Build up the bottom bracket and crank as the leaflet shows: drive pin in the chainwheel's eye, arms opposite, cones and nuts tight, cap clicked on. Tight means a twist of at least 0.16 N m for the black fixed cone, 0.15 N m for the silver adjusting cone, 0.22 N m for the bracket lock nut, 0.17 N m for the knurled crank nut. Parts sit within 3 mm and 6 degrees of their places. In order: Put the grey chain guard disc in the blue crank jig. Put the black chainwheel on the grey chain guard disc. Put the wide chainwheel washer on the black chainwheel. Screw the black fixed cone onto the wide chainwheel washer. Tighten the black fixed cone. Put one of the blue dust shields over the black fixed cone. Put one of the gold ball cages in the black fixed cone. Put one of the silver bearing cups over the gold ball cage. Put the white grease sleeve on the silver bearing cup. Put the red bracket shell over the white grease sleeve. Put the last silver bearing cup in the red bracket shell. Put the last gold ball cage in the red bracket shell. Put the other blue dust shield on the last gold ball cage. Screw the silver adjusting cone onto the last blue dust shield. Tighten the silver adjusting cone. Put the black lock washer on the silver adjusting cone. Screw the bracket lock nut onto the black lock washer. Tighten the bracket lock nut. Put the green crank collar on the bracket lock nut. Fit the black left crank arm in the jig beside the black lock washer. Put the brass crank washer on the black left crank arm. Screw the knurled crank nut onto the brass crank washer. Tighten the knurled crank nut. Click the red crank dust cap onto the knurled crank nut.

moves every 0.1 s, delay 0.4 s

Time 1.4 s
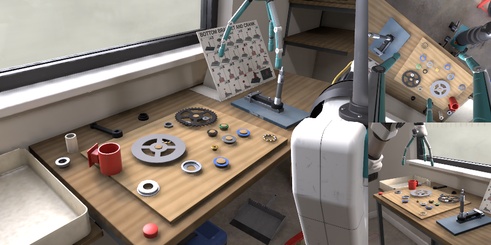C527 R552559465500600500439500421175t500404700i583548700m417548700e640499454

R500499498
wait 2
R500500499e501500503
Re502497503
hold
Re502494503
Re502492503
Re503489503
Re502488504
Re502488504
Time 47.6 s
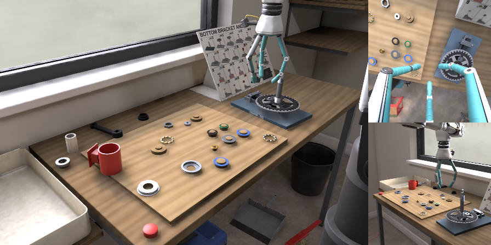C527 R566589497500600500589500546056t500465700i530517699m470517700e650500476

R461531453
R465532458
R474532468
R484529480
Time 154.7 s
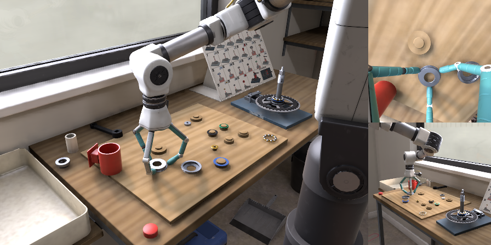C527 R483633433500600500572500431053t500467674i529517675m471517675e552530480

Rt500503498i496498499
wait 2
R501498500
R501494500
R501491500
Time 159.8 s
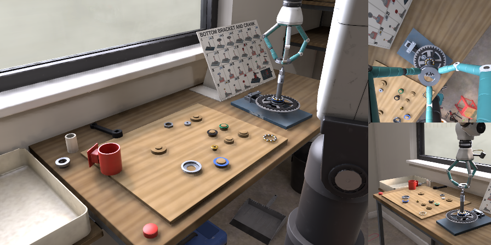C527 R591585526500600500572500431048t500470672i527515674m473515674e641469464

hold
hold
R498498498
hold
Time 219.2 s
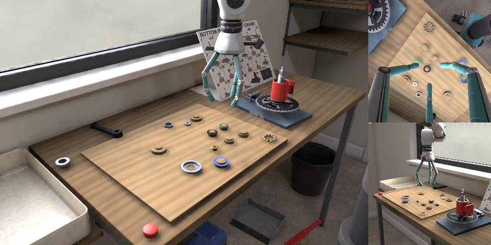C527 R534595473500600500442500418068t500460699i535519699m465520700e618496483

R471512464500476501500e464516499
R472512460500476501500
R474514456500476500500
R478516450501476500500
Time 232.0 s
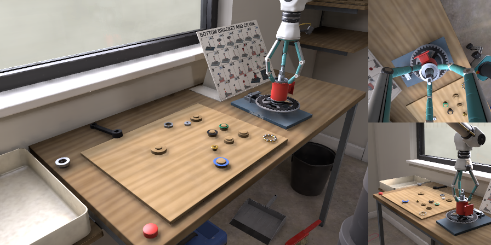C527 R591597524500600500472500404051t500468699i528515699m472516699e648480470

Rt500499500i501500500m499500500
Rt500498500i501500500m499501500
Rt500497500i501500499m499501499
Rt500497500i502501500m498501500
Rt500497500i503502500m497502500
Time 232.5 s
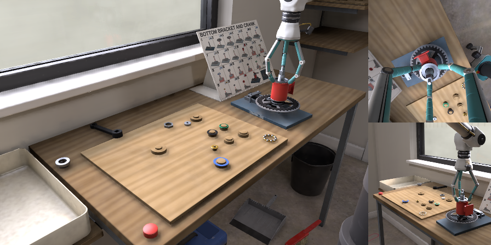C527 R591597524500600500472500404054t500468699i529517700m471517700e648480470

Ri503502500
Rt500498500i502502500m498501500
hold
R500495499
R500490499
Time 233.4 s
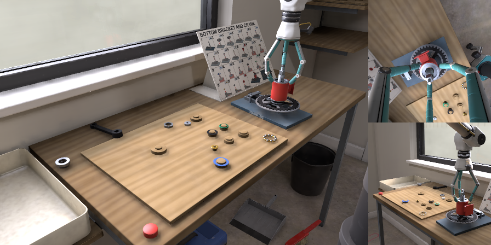C527 R591597524500600500472500404063t500462699i533519699m467519699e648480470

hold
hold
hold
R500487499
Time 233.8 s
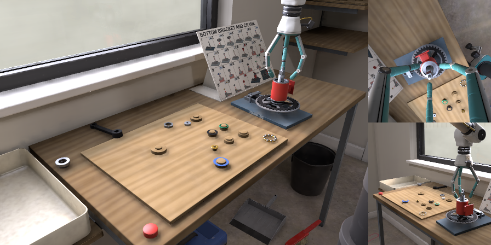C527 R591592524500600500472500404063t500462699i533519699m467519699e650479469

R500475497t500511498i486492497m514492497e506500496
R498460492t500501500i498499500m501499500
R495454483t500507500i491495499m509495499
R489465466t500497502i505503502m495503502
R483482449t500499501
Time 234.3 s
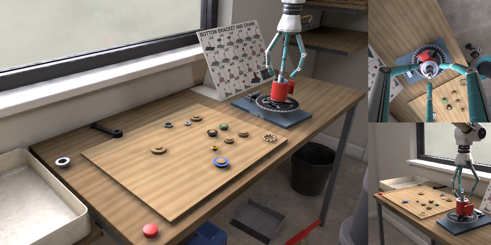C527 R591590524500600500472500404062t500462699i532519699m468519699e650478469

R480498437500499500500e507494493
R479508434e504499496
R480522439
R482537446499499500500
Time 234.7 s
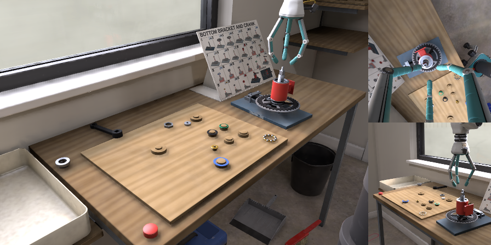C527 R589578518500600500472500404050t500467699i527515699m473516699e655475465

R485550453
R486556458
R487556457
R486552454
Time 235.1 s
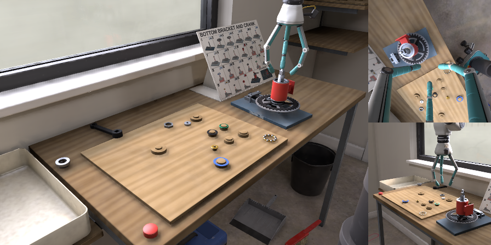C527 R583580500500600501473501404056t500466700i530517700m470517700e657473463

R485547454
R486542457500499500500
R490536469
R495530480
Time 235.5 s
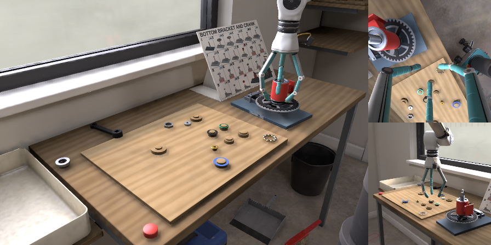C527 R577600484500600500473500404056t500466700i530517700m470517700e650477468

R498519491
R500510496
hold
hold
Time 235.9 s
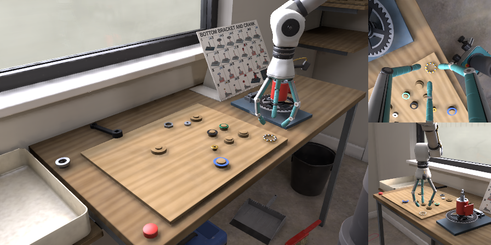C527 R573614471500600500474500403056t500466700i530517700m470517700e641483475

hold
R499505499
R498512499
R498517499
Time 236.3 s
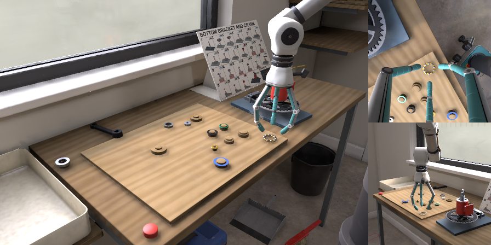C527 R572618470500600500474500403056t500466700i530517700m470517700e638486477

R498517499
R499516498
R500514498
R500510498
hold
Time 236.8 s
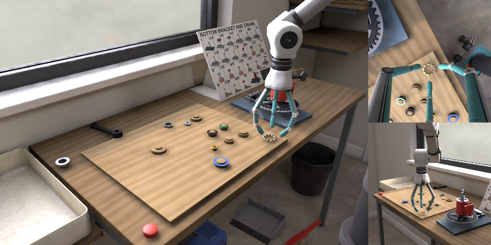C527 R572621470500600500474500403056t500466700i530517700m470517700e636487478

hold
hold
R501499499t500505500i495498500m504498500
hold
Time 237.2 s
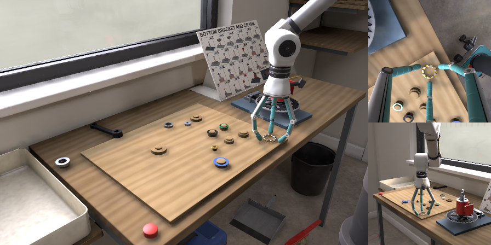C527 R571626470500600500474500403056t500466700i530517700m470517700e633490479

Rt500505500
Rt500505500i496497500m504497500
Rt500505500i496497500m504497500
Rt500505500i496497500m504497500
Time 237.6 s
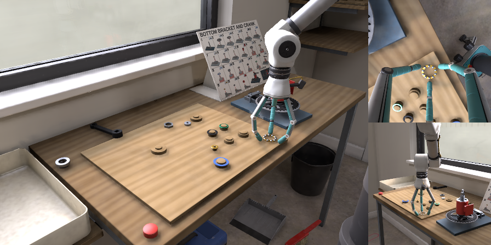C527 R571627470500600500474500403055t500467700i530517700m470517699e633490479

Rt500501500i495497500m504498500
Rt500502499i497498499m503498499
Rt500506498i491495497m509495497
Rt500511497i486492496m513493496
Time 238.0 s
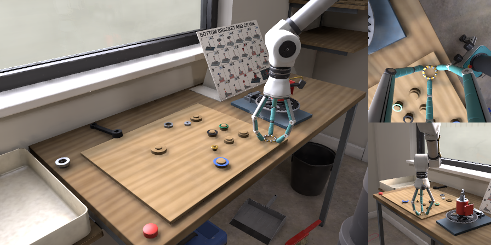C527 R571627470500600500474500403043t500474700i525514700m475515700e633490479

Rt500512497i485492496m514492496
R500497498t500511497m514492496
R500491498
R500483498m515492496
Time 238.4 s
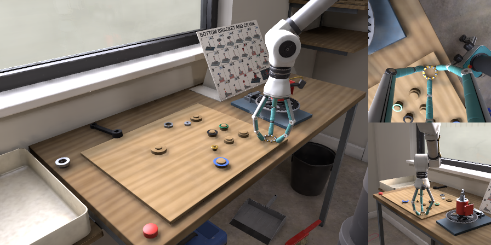C527 R572627470500600500474500403040t500476699i524514700m476514699e633490479

R500472498t500509498
R501462499e522485490
R501455502e527482487
R503450506e530482484
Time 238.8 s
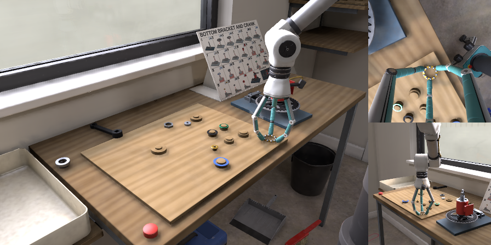C527 R571626470500600500474500403039t500477699i523513699m476514699e633490479

R505445511
R507441518
R508437522
R509436526
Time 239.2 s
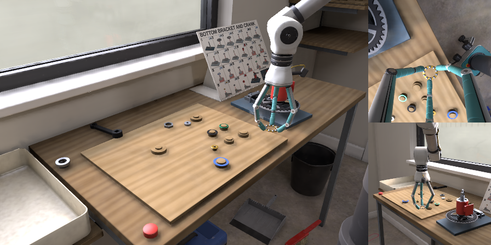C527 R572615471500600500474500403039t500477699i523513699m476514699e639485476

R511440531
R514448539e522490482
R518464550e515496488
R520480558e507502495
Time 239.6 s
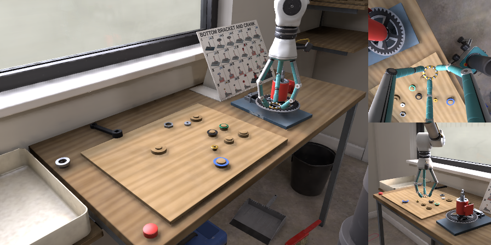C527 R574597476500600500474500403039t500477699i523513699m476514699e649478469

R522492564500500500500i485493496e500505501
R522498565
R521500563
R520501558
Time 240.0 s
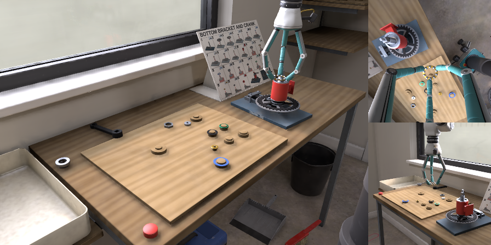C527 R578579489500600500474500403039t500477699i523513699m476514699e657474463

R516501547
R512501534
R507500519
R504499508
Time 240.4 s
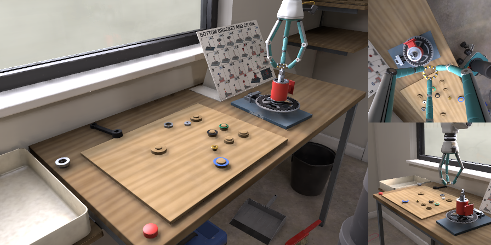C527 R585578510500600499474499403039t500477699i523513699m476514699e656475464

hold
hold
hold
R500508500i485494496
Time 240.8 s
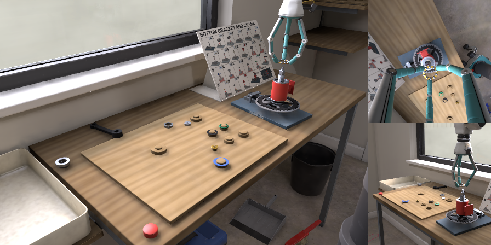C527 R590579523500600499474499403039t500477699i523513699m476514699e653476466

R501518500
R501531500e491512508
R500537500
R500535499
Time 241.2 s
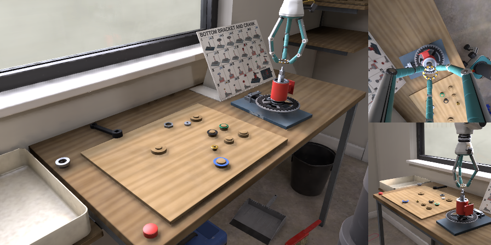C527 R591579524500600500474500403039t500477699i523513699m476514699e653476466

R500528499
R500518498
R500510498
hold
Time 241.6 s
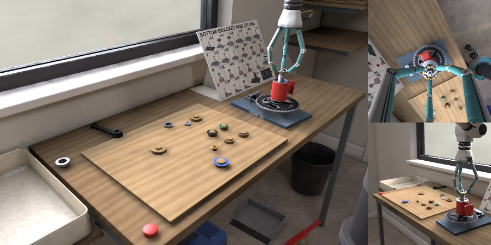C527 R591589525500600500474500403039t500477699i523514699m476514699e651479468

hold
hold
hold
Rt500504499i492496498m508496498
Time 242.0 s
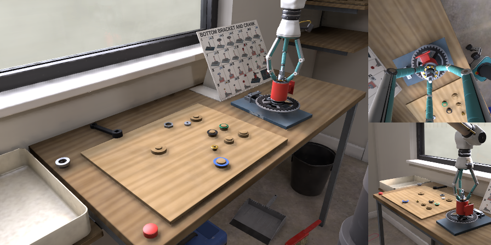C527 R591595525500600500474500403039t500477699i523514699m476514699e649480470

Rt500499500i500500501m500500501
Ri501501500m499500500
Rt500499500i501501500m499501500
Rt500498500i502501499m499501499
Rt500498500m498501500
Rt500498500m499501500
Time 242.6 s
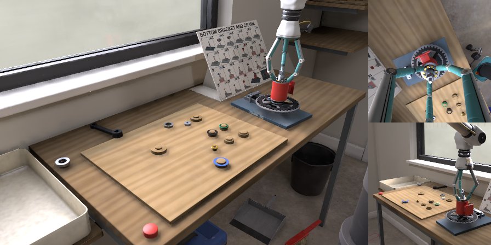C527 R591596525500600500474500403041t500476699i524514700m475514700e649481470

Rt500497500m501500500
hold
Rt500498500
hold
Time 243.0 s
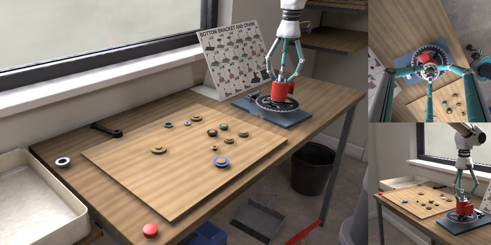C527 R591596525500600500474500403046t500474699i526515699m473515699e649481470

hold
R499498497t500504500i497497500m504497500
R499498496
Rt500504500i497498500m504497500
Rt500501500i499500500m501499500
R500499498t500503499i495497499m505497498
Rt500501500i499500500m501500500
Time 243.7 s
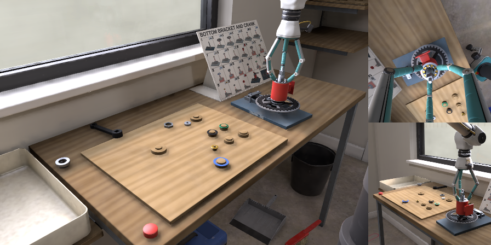C527 R591596525500600500474500403042t500473699i524514699m476514699e649481470

Rt500501500i498499500m503499500
Rt500503500i497498500m504498500
Rt500500501i499499500m501500500
Ri501501501m498501501
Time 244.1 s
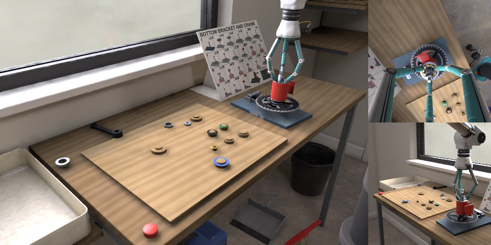C527 R591596524500600500474500403033t500477699i520512699m481511698e649480470

Rm497502501
hold
Rt500495500i506504501m495503500
Rt500494500i509505501m494503500
Rt500495500i507504500
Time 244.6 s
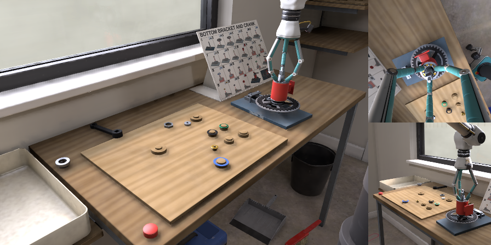C527 R591596524500600500474500403032t500477700i519511699m481511699e649480470

Ri503501500m498501500
Ri499499500
Ri499499500
R500494498
R500486498
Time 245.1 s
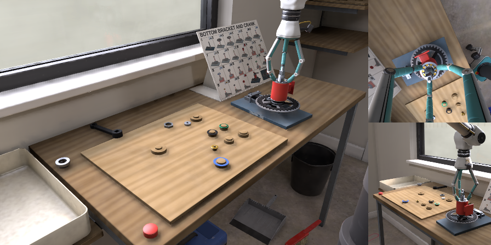C527 R591596524500600500474500403047t500471700i527516700m474515700e649480470

R500475499
R500464499
R500461499e508496494
R499465498e507498495
R499475498
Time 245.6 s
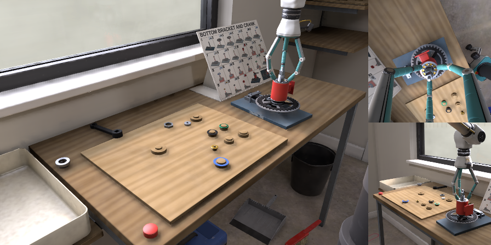C527 R591594524500600500474500403047t500470700i526515700m474515700e649480470

hold
R500494499
hold
hold
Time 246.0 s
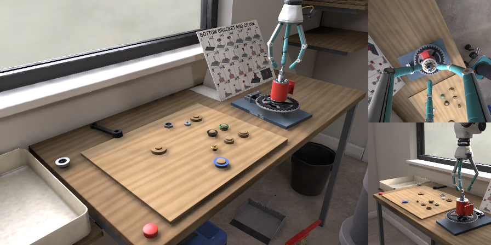C527 R591582524500600500474500403047t500470700i526515700m474515700e653478467

hold
Rt500499500
Rt500490502i508505502m492505502
Rt500469504i526515504m473516504
Rt500454502i544526502m455526502
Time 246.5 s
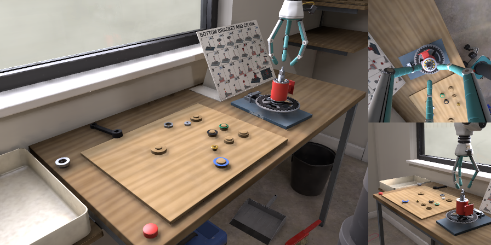C527 R591580524500600500474500403047t500470700i526515700m474515700e653477467

Rt500455498i545526497m455526497
Rt500466495i530517495m471517495
Rt500482497
hold
hold
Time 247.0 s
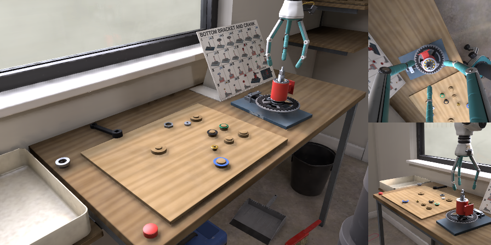C527 R591580524500600500474500403112t500437704i554531704m446531704e653477467

Rt500503500i498499500m502498500
Rt500509500i493496500m507496500
Rt500512500i490494500m510494500
Rt500511500i490494500m510494500
Rt500511500i490494500m510494500
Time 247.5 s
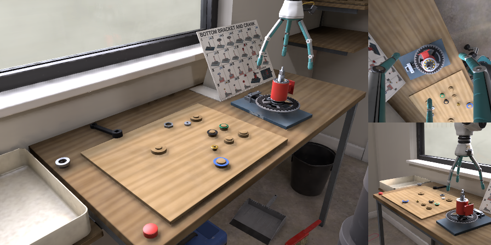C527 R591580524500600500474500403175t500403700i583548699m417548699e653477467

Rt500511500i490495500m510494500
Rt500511500i490495500m510494500
Rt500511500i490494500m510494500
Rt500511500i490494500m510494500
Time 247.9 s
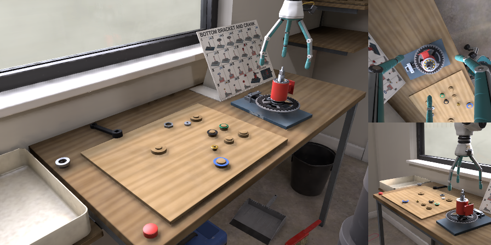C527 R591580524500600500474500403154t500417700i572542700m428541700e653477467

Rt500511500i490494500m510494500
Rt500511500i490494500m510494500
Rt500511500i490494500m510494500
Rt500511500i490494500m510494500
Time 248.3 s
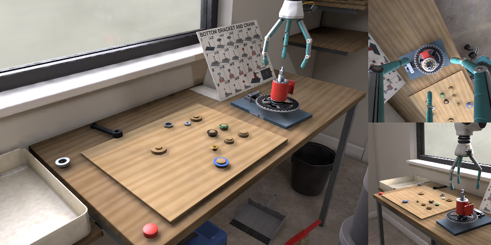C527 R591580524500600500474500403124t500431700i559534700m441534700e653477467

Rt500512499i490494498m510494496
Rt500512488i490494487m511494485
Rt500512477i490494477m510494475
Rt500509480i493496484m506497486
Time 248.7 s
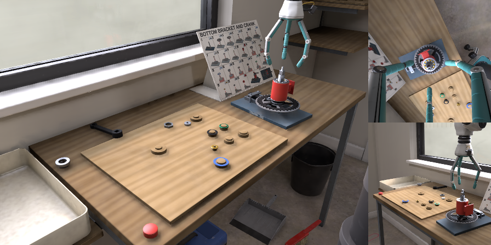C527 R591580524500600500474500403094t500446700i546527700m454526700e653477467

Rt500509497i489494496m510495497
Rt500500496i500500495m500500495
Rt500504497i496498497m505497497
Rt500515490i484491491m516491491
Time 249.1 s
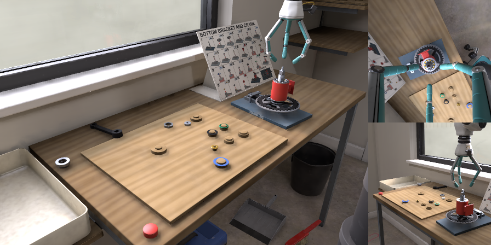C527 R591580524500600500474500403058t500464686i531518686m470517684e653477467

Rt500499495i502501495m498501495
Rt500500499i499499498m501500498
Rt500491498i511506497m489507498
Rt500496497m494503498
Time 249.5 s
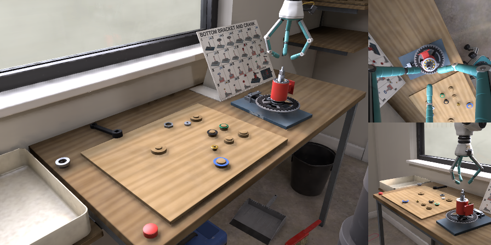C527 R591580524500600500474500403046t500470676i525515676m475514675e653477467

Ri505503497
hold
hold
hold
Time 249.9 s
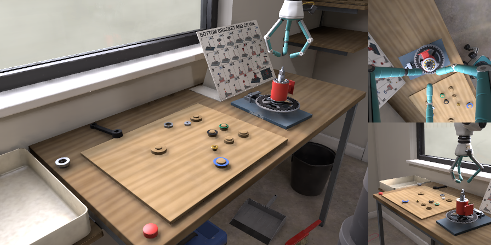C527 R591580524500600500474500403039t500473672i522512672m479513671e653477467

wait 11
R499497498
R495491493
R489486486
R477488473500498500500
R465494460500496500500
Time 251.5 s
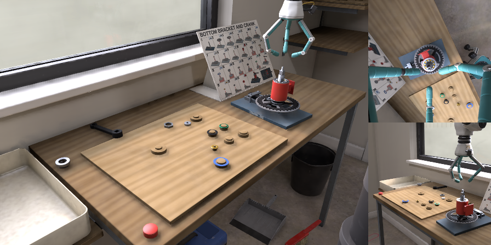C527 R591580524500600500474500403049t500469669i527515669m473515669e653477467

R456499450500495500500
R452502446500494500500e488509510
R452508445500493500500
R454515447500492500500
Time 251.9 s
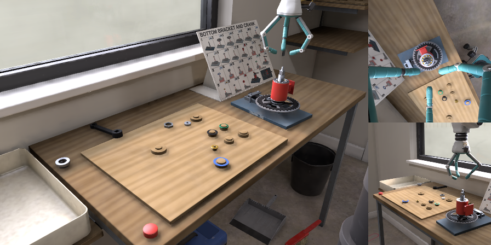C527 R586577519500600500475500403049t500469669i527515669m473515669e654477466

R456526450499492500500
R459535452499491500500
R460540453499491500500
R460539453500491501500
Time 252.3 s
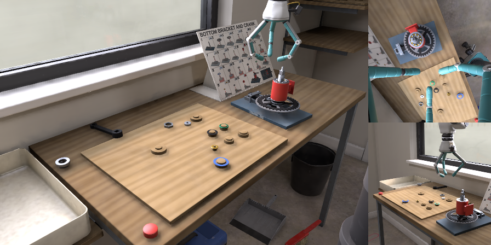C527 R571579502500600501482501402049t500469669i527515669m473515669e650478469

R459535451500491501500
R459531448500491501500
R461528444500491500500
R464526441500491500500
